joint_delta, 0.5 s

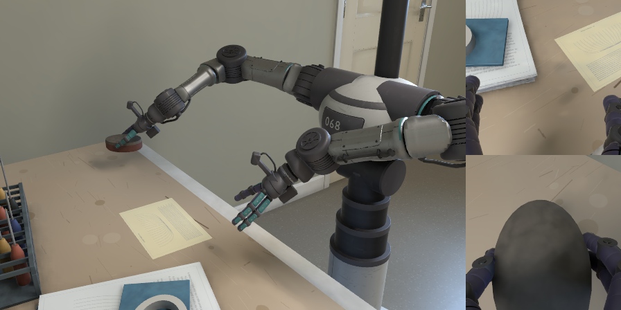R joints 120 70 40 88 44 49 -7, 426 -478 82, 60 -52 -61, -66 -76 1, 57, tips 0 -36 97, 8 31 97, -8 33 97. L joints 114 37 60 114 49 36 -21, 421 50 117, 66 -42 -62, -57 -82 -6, 83, tips 0 50 96, 8 -49 97, -8 -49 97. Torso joints 209. Camera 808 587 513, -52 -75 -40, -82 58 -1

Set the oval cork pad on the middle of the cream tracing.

R469413547656449579606485t500517499i500487499m500486499 Lt500500500m500500500
